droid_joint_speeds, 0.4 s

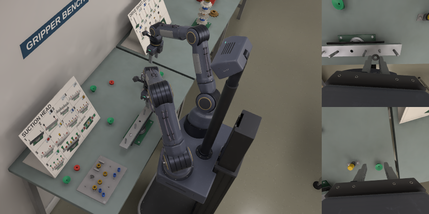R joints 4 29 -25 83 -8 62 -13, 481 -423 132, 0 -1 -100, -16 -99 1, 51. L joints -46 41 2 97 -15 61 51, 341 -87 142, -6 2 -100, -11 -99 -1, 21. Torso joints 540. Base. Camera -67 1016 1571, 19 -60 -77, -90 -43 12

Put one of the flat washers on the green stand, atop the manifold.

[0.00, 0.00, 0.00, 0.00, 0.00, 0.00, 0.00, 0.54, -0.08, 0.12, -0.04, 0.04, -0.09, -0.22, 0.11, 1.00, 0.000, 0.000, 0.000, 0.000]
